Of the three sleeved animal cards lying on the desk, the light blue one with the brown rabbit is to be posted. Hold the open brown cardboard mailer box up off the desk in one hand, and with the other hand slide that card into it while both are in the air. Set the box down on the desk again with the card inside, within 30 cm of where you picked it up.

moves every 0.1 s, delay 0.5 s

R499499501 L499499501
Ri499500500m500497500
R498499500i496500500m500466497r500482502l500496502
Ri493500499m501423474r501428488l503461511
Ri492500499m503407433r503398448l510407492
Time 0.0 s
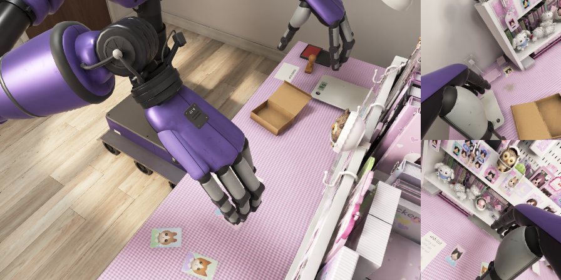C549 R502640347500600500584500446168t526481716i537682718m507683719r478684713l451681680e356605369 L586645477500600500416500555168t526519716i537318718m507317719r478316713l451319680e607593605

Ri494501499m503435426r504415408l513395443
Rm503474449r503463421l509435421
Ri499500500m501494481r501494459l502484439
Rm501498489l500501478
Rm500500492r501500497l502500496
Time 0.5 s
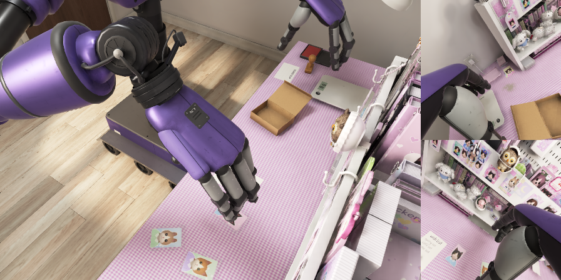C549 R502640347499600500584501446134t526481716i530682718m508602688r478607696l455631690e356605369 L586645477500600500416500554168t526519716i537318718m507317719r478316713l451319680e607593605

Rl501500497
Rl501500497
hold
Rl501501498
Rl500501498 Li502500500m501500500r500523502l500506503
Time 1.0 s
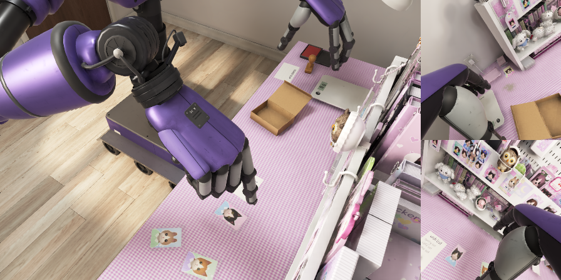C549 R502640347499600500584500446122t526481716i527683717m511576631r483570617l463566609e356605369 L585645477500600500416500554168t526519716i537318718m507317719r478316713l451319680e607593605

Li503500500m502500500r500568488l504547512
Rl500501499 Li504500500m503500500r503605443l511596488
Lm503500500r505584413l513602437
Lr504539428l506559420
Ll502512442
Lr500500492l499496479
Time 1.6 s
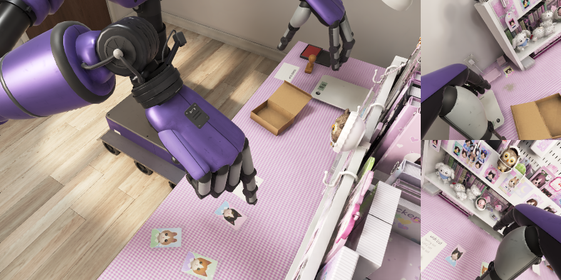C549 R502640347499600500584500446122t526481716i527683717m511576630r483570616l463567605e356605369 L586645477500600500416500554168t526519716i538318718m508317719r478332714l451324683e607593605

Lr500500496l500498494
Lr500500496l501500497
Lr500500496
Lr500500497
Lr500499497
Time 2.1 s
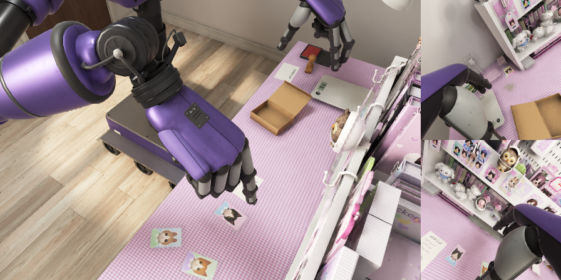C549 R502640347499600500584500446122t526481716i527683717m511576630r483570616l463568605e356605369 L585645477500600500416500554168t526519716i541318718m511317719r483431624l462433609e607593604

hold
Lr500499498
Lr500499498
hold
hold
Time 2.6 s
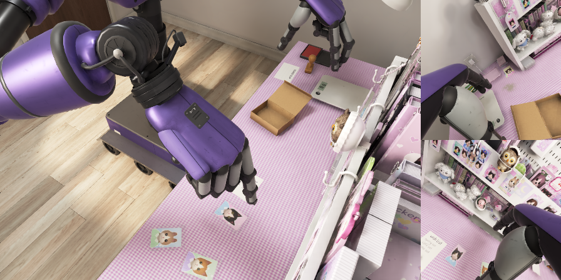C549 R502640347499600500584500446122t526481716i527683717m511576630r483570616l463568605e356605369 L586645477500600500416500554168t526519716i541318718m511317719r483431619l463432605e607593605

R495502500500502499500t500505501i500488502 L495502500499501499500t500495501i500508501m500505500
R492506498501505498500t500512501i500481502 L490505500498501498500t500488502i500515501m500512500
R487510497501508498500t500513501i500483501 L483509499497502496500t500488501i500514500m500512500
R484512495502510497500t500513500i500488500 L479511498496502495500t500487500i500511500m500512500
R482514495502510497500t499513500i499487500 L478513499496503495500t500490500i500512500m500512500
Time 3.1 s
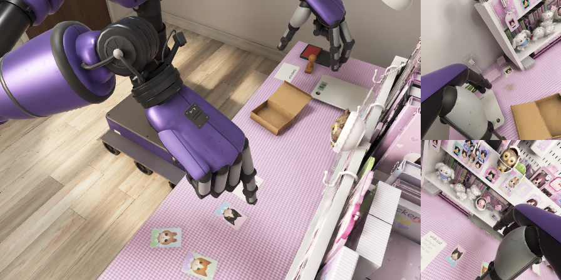C549 R502640347499600500584500446122t526481716i527683717m511576630r483570616l463568605e356605369 L586645477500600500416500554168t526519716i541318718m511317719r483430616l463432605e607593605

R482514495502510497500t499513500i499487500 L479512499497503496500t500488500i500513500m500512500
R482513496502511497500t500513500i500488500 L479512498497503496500t500488500i501512500m500512500
R482513494501511498500t500512500i500488500 L479513498497503496500t500489500i501512500m500512500e496511495
R481514494501511498500t500511500i500488500 L478513499497503496500t500490500i500512500m500512500e496511495
R481514494502511498500t500511500i500488500 L478512498496503496500t500490500i500512500m500512500e496512496
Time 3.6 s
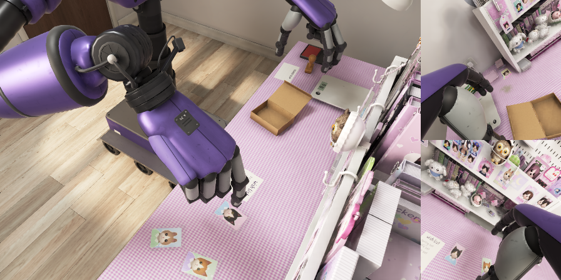C549 R496645345504600502575498434090t526501718i527657719m511576630r483570616l463568605e345600372 L578650475507600494419509557137t527500718i541339719m511335719r483430616l463432605e606598604

R480513494502511498500t500511500i500488500 L479513498496502496500t500490500i500505500m500512500
R480513494501511498500t500510500i500488500 L479513499497502496500t500490500i500504500m500505500
R479514494501511497500t500510500i500489500 L479514499497503496500t500497500m500505500
R479513494501511497500t500510500i500495500 L479513498497503496500t500497500
R479511494501511498500t500510500i499496500 L479513499497503496500t500501500m500501500
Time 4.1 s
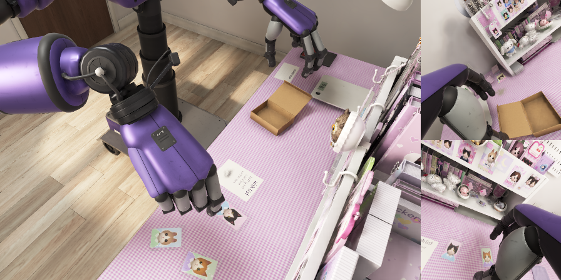C549 R489653343510599504561497421063t526518718i526638719m511576630r483570616l463568605e334588375 L568657474515598487423519560104t526485718i542358719m511353719r483430616l463432605e604603600

R479511494501511498500t500499500i499499500 L479513499497503496500t500495500i500503500m500502500r500500498l500499498e495511496
R480512495501510497500t500502499i500493499m500500499r500500498l500500499 L479513498497503496500t500498500i500501500m500501500r500500499l500499500e496510496
R481513495501510497500t500505500i500498500m500500501r499500500l501500500 L479513498496503497500t500493499i500503499m500504499r500499497l500499498e494511495
R483513496501511497500t500508499i500496499m500500499r500500499l501500499 L478514499496503497500t499500500i500499500m500499500r500500501l500500501
R484513496502511498500t501512499i501492499m500500495r500501496l501501496 L479514498497503496500t500501500i500498500m500499500
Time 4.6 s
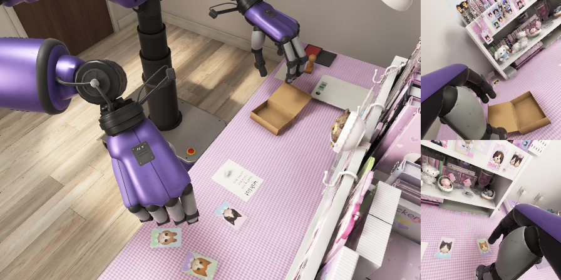C549 R481661340517599505543497410040t526534718i527624719m511576630r483570616l463568605e329567377 L558664472523595479428531562086t527475718i542363719m511363719r483430616l463432605e600610595

R484514497502510498500t500501500i500501500m500500501r500500501l500500501 L481514498497503496500
R484517496501510498500r500500502l500500502 L482515497497503496500t500501500
R484522497501510499500 L485518496497502497500l501500500e494510496
R486525497501509499500m500501501 L488519494498502497500
R490525498501506499500 L494516494
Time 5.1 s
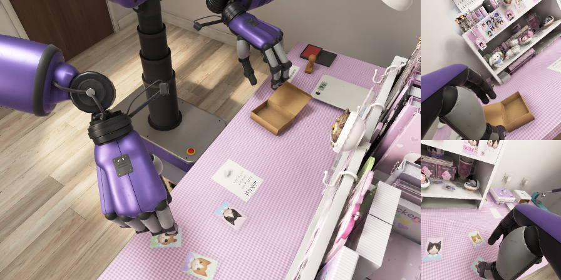C549 R472669337525597504522499402028t526543717i527619719m511576628r483571614l463569603e329555378 L546672470530590470435543563081t526472718i541364719m511364719r483430615l462431604e596617589

R494520499500503499500 L499513496500501500500
R496513500 L501508497
R497509500499501501500 L502505498
R498504500 L501502499
hold
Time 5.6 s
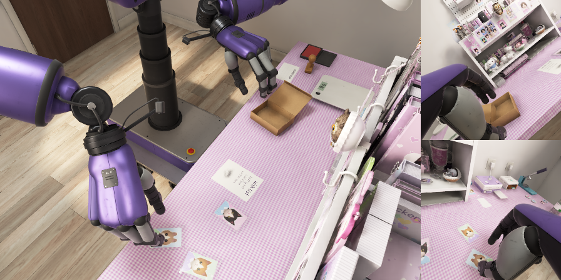C549 R466682335529596503505501400031t526542717i527623719m511576630r483571616l463568605e329559378 L540681467535587464440550563083t526473718i541363719m511364719r483430615l463431604e591623584

hold
hold
hold
hold
R498498500 L498498501
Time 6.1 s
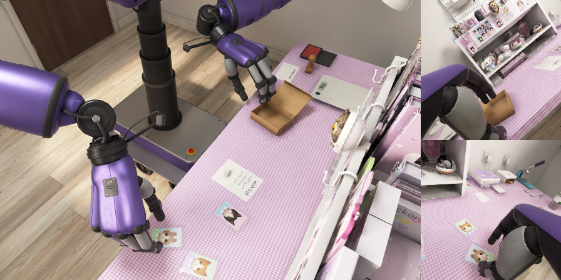C549 R465687335529596502503501400031t526542717i527623719m511576630r483571616l463568605e329565377 L541684466534587464440550563083t526473718i541363719m511364719r483430615l463431604e591624585

R497497501
hold
hold
hold
Lt501489500
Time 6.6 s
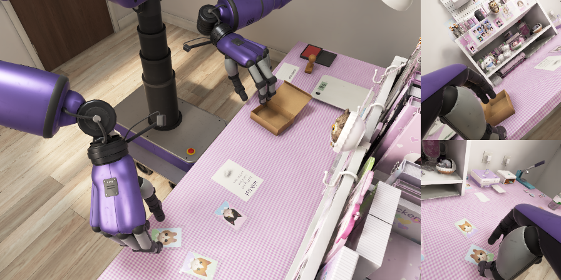C549 R465686335529596502503501400031t526542717i527623719m511576630r483571616l463568605e329565377 L541684466534587464440550563083t526473718i541363719m511364719r483430615l463431604e591624585

Lt499493501
Lt500487499
Lt501487499
Lt502487499
Lt502487498
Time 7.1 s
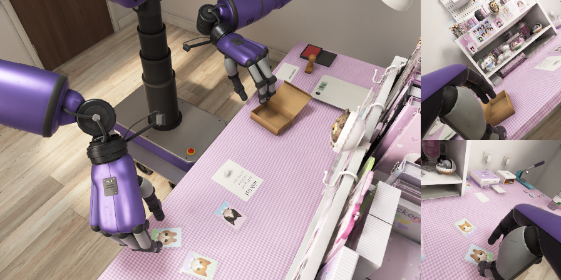C549 R465686335529596502503501400031t526542717i527623719m511576630r483571616l463568605e329564377 L541684466534587464440550563081t527471718i541363719m511364719r483430615l463431604e591624585

Lt502487498
Lt502487498
Lt502488498
Lt502488498
Lt502489497
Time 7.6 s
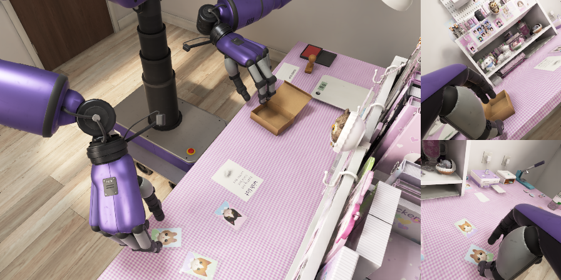C549 R465686335529596502503501400031t526542717i527623719m511576630r483571616l463568605e329564377 L541684466534587464440550563063t528452717i541363719m511364719r483430615l463431604e591624585

Lt501489498
R498500500 L499501500t501490498
R497509501 L499511501t501491498e501502505
R496517502 L499522501t502490497e500506507
R497517502 L499525501t502491497e500509508
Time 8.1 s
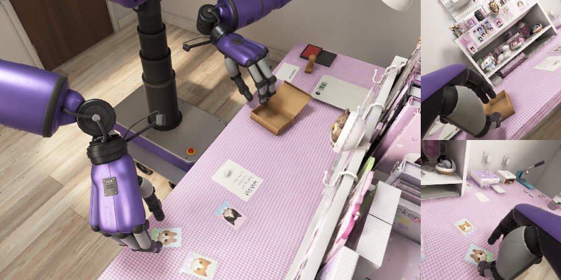C549 R465686335529596502503501400031t526542717i527623719m511576630r483571616l463568605e329564377 L541684466534587464440550563043t531433714i541363719m511364719r483430615l463431604e591624585

R498511502 L499521501t502491497e499509507
R498505501 L499514501t501492498e501506507
R498503500 L499508501t501492498e501503506
L499504501500501500500t501492497e502501505
Lt501494498e503499504
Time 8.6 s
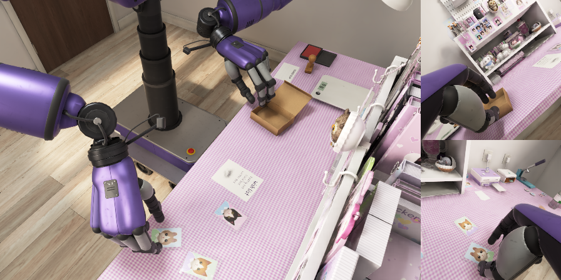C549 R464691335528596502503501400031t526542717i527623719m511576630r483571616l463568605e329569377 L541690466534587464440550563027t533417710i541363719m511363719r483430615l463431604e590627586

Rt500502500i500499500m500500499r500500499l501500499
Rt500505499i500495499m500500496r500500496l501500496 Lt500499500
R498501501t501509499i501492499m500499494r500500495l501501495 Li497503501m498504501
Ri500493499m500499494r500500495l501501495 Lm498503501
Rt500504500m500500494r500500495l501501496 Li498503501m498503501
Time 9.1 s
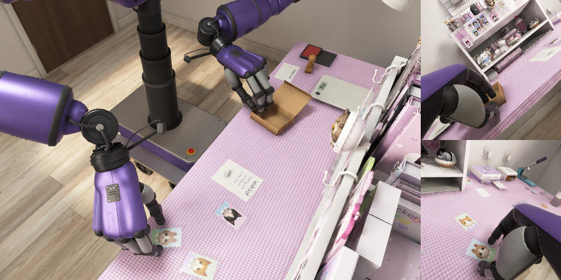C549 R464694335529596502503501400031t526542717i527622719m511576630r483571616l463568605e329571377 L541696466534586463441550563014t536404706i541363719m511363719r483430615l463431604e589629587

Rt499499500i499502500m500500494r500501495l501501496 Li499503501m498503501
R498500500t499496501i499505501r499501496l500501496 Li500503501m498503501
Rm500501501r499501500l500500501 Li500503501m498503501
Rt499495501m500501505r499500504l500499504 Li500503501m499503501
Rm500500506r500500505l501499505 Li499504500m500504501
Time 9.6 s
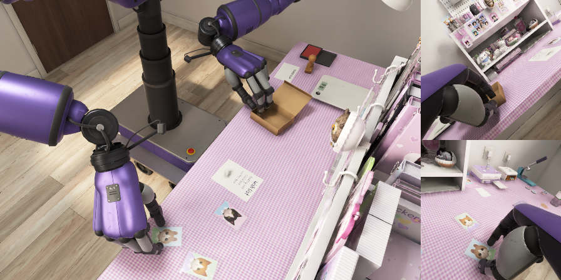C549 R464694335529596502503501400021t527548717i527616718m511575623r483570610l463569599e329571377 L541696466534587464441550563010t536402705i539366720m509366720r483430615l463431604e589629587

Rm499500505r500500504l501499504 Li499506500m500504501
Li499506500m500505500
Li500506500m500506500
Rm500500502r500500501 Li500506499m500506499
Li500507499m500506499
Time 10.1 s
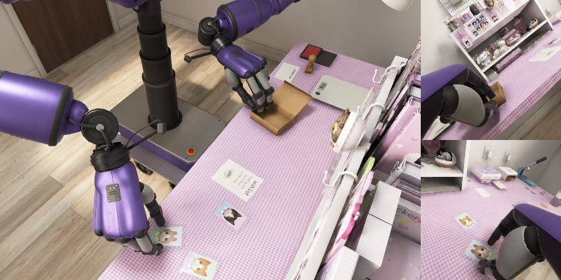C549 R464694335529596502503501400026t527545717i527619719m512576622r482571609l462570599e329571377 L541696466534587463441550563005t536402705i538370722m506371722r483430615l463431604e589629587

Li500507499m500506499
Rt500501500i500498500r500500501l500500501 Lt498499499m501506498
Rt500505499i500495499m500501499r500500499l500500499 Lt497499499i499506499m501506498
Rt500508499i500491499m500500495r500500495l501501496
Rt500509499m500500494 Lt497498500m500503499
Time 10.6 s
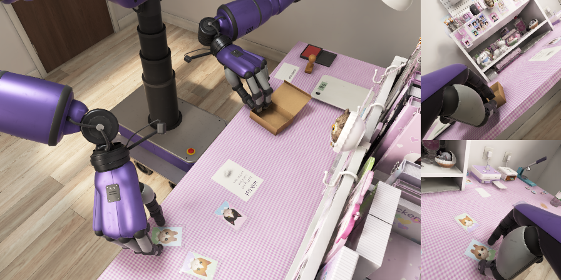C549 R464694335529596502503501400027t527545717i527620719m511576626r483571612l463569602e329571377 L541696466534587463441550563000t536402705i538379721m506379722r483430615l463431604e589629587

Rt500505499i500495499m500500494r500501495l501501496 Lt498496499
Rt500498500i500502500m500500495r500501495l501501496 Lt498494498
Rt499496500i499503500m500501497l500501497
Rm500501503r499501501l500499501
Rm500500506r499500505l500498505
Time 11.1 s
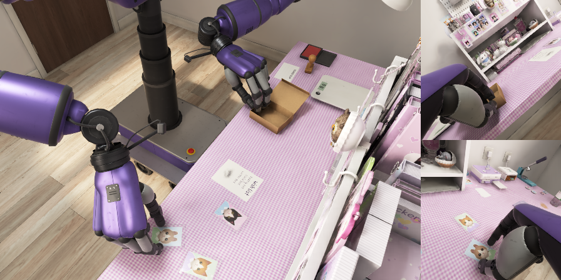C549 R464694335529596502503501400021t527548717i527616719m511576623r483571610l463570599e329571377 L541696466534587463441550563000t535404706i537383721m507384720r483430615l463431604e589629587

Rt500501500i500500501m500500507r500500506l501498506 L499499500
Rt500506500i500495500m500500504r500500503l501500503 L499495500
Rt500511498i501490498m500501497r500501497l501501497 L499490500
Rt501513498i502487497m500500494r500501495 L499484499500501500500
R498500501t501513498i502486497r500501495l501501496 L500480498500503500500e509484504
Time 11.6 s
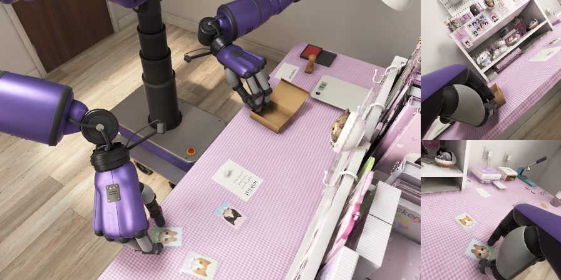C549 R464694335529596502503501400024t527546717i526617719m511576620r483571606l462570596e329571377 L541696466534587463441550563000t534402706i537382721m507384720r483430615l463431604e589629587

R498496501t501513497m500500495r500501495l501501496 L500478496500507500500e514477509
R499490501m500500495r499501495l501501496 L500478494500510500500e518473515
R499481501m500500495r499501495l500501496 L500481493500512500500e518474518
R500473501500499500500m500501495r499501496l500501496 L499485493499513500500e518475521
R507466507499494501500 L499488493499513501500e517476523
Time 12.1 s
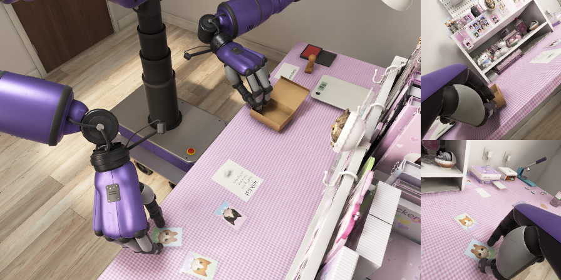C549 R464694335529596501503501400020t527549717i527616719m512576619r483572607l463570597e329571377 L541692466533587463442550564000t534402706i537382721m507384720r483430615l463431604e591626587

R516463514498489502500i501488497m500502497r500502498l500501498 L500489492499512501500e515478522
R524471520497485502500 L500489492499512501500e514478522
R529482523497483502500 L500491493499512501500e513479522
R530489524497482501500 L500490492498513501500e512479522
R531489525497482501500 L501491493499512501500e510481520
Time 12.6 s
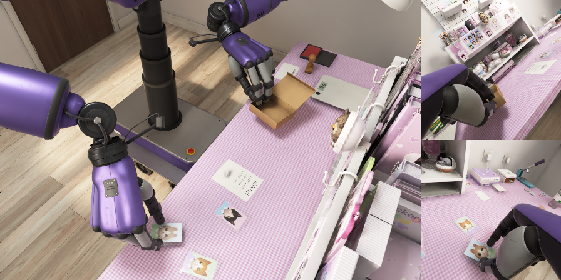C549 R465686336529596502505501400019t527550717i527615719m512577612r482573600l462572591e329561377 L540682461526587458456550575000t534402706i537382721m507384720r483430615l463431604e599612594

R531488526498482500500 L500491495499510501500e508485517
R531488525498482500500 L500492495499508501500
R531489525498482500500 L500495496499506501500
R532489526498482500500 L501496497499504500500
R532488526497482499500
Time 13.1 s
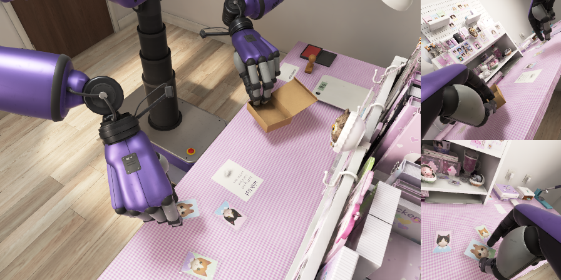C549 R480674347523597505534496406020t527551717i527615719m512579610r483574598l461573589e330575376 L540678456516587453474549583000t534402706i537382721m507384720r483430616l463431604e605599602

R532488526497482499500
R532488525498482500500 L498499501499500501500
R532488526498482500500
R531488526498483499500 L499500500499500500500
R531488526498483499500
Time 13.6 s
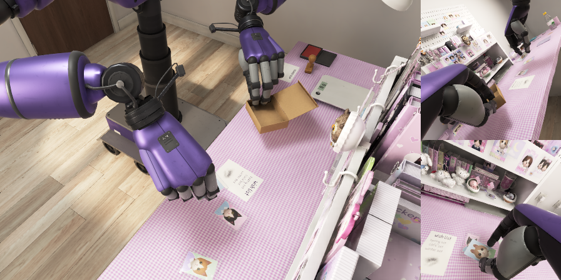C549 R497668361516599507564495424020t527551717i527615719m512579610r483574598l461573589e339601375 L540675454510587452485549586000t534402706i537382721m507384720r483430616l463431604e607594605

R531488525498483500500
R532488526498483500500 L499499501
R531488526498483500500
R531487526497483499500
R531488526497483499500
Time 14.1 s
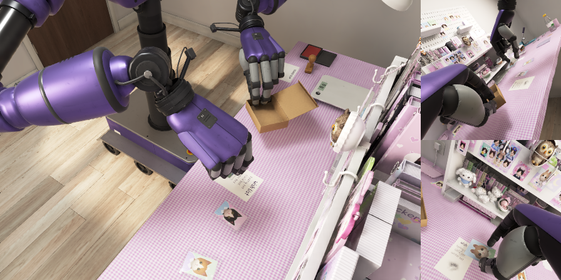C549 R515662375510599506587494450020t527551717i527615719m512579610r483574598l461573589e359617372 L540675454509586451484550585000t534402706i537382721m507384720r483430616l463431604e607596606

R531489526498483500500
R531488526498483500500
R530488527498483500500
R528492532496484500500
R524496537495485499500
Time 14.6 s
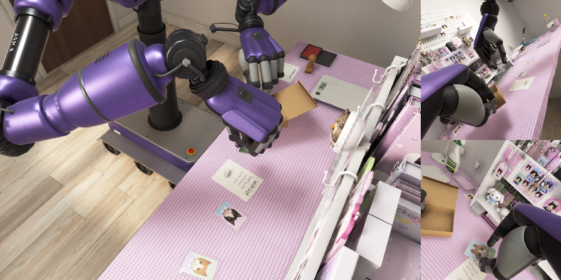C549 R532656389504600503598496483020t527551717i527615719m512579610r483574598l461573589e384624371 L540675454509586451484550585000t534402706i537382721m507384720r483430616l463431604e607596606

R513503537494490498500
R501508532494496497500
R495509525495499497500
R495507517497500497500
R497504509
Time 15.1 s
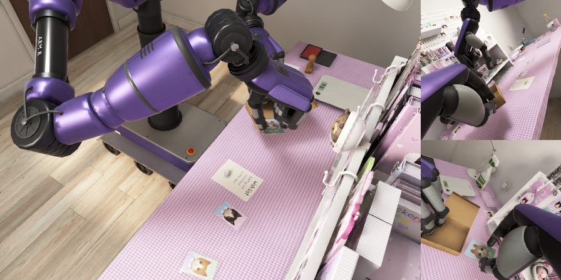C549 R549651404500600498599500517020t527551717i527615719m512579610r483574598l461573589e410624373 L540675454509586451484550585000t534402706i537382721m507384720r483430616l463431604e607596606

R498502503
hold
hold
R499504506500498501500
R499510512500497502500
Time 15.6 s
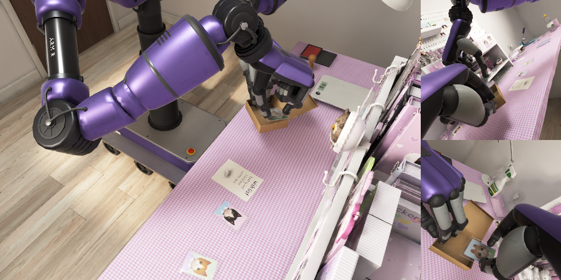C549 R550655417504599487597499523020t527551717i527615719m512579610r483574598l461573589e412628374 L540675454509586451484550585000t534402706i537382721m507384720r483430616l463431604e607596606

R500515518499495502500
R500516520499495502500
R497512519500497501500
R495506516501498500500
R495502513501499500500
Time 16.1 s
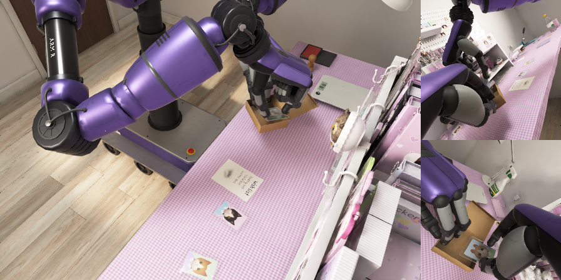C549 R550656419503599488597500525020t527551717i527615719m512579610r483574598l461573589e413629375 L540675454509586451484550585000t534402706i537382721m507384720r483430616l463431604e607596606

R496501510
R498501506
R499500502501500501500
Lt496501499
R500498501501500500500 Lt495502500
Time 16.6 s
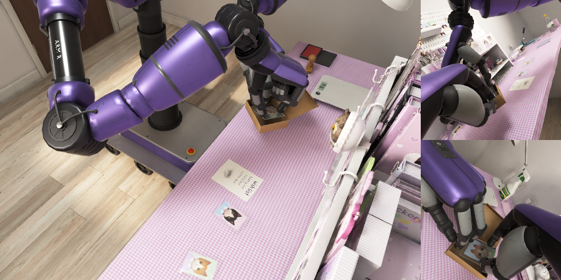C549 R549663428501599488595503531020t527551717i527615719m512579610r483574598l461573589e415632377 L540675454509586451484550585000t534402706i537382721m507384720r483430616l463431604e607596606

Rr499501499 Lt494502500
Rt500507498i501492498m499499503r500499503l501499503 Lt495500500
R499499500t500499500i501499499m499499507r500497511l501499506 Lt496496499
Rt499494501i500504500m499498516r500497509l502496512 Lt498494498
Rt499494501i499505501m500499510r500498512l501498506
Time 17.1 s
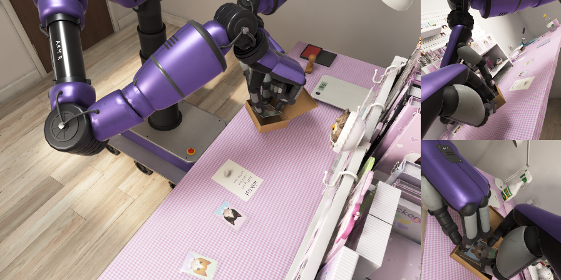C549 R549664430500599489595503531019t527551717i526615719m512579610r483574598l461573589e416632378 L540675454509586450484550585000t533404706i537382721m507385720r483430616l463431604e607596606

Rt499495501i499504501r500499508l500499503
R499498501t500498500m500500504r500498505l500500503 Lt500496498
R499492500m500500504r500500502l501498505 Lt501495497
R500485499m500500504r500500501l501499504 Lt501494497
R501477496m500500504 Lt502493496
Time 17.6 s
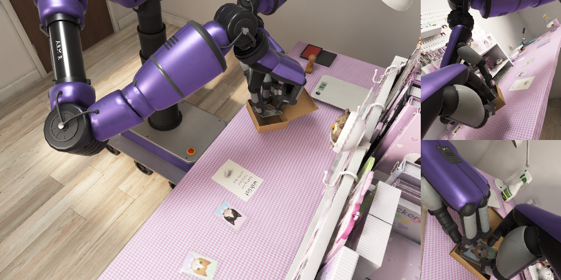C549 R549664430500599489595503531023t526547717i527617719m511576621r482571608l462569599e415632378 L540675454509586450484550585000t529404707i537383721m507385720r483430616l463431604e607596606

R503473492m500501504 L499500501t502492496
R506472481 L499506501
R508475470 L499515501e498510500
R510480463 L499527501e496519501
R510483462 L499534501e495527503
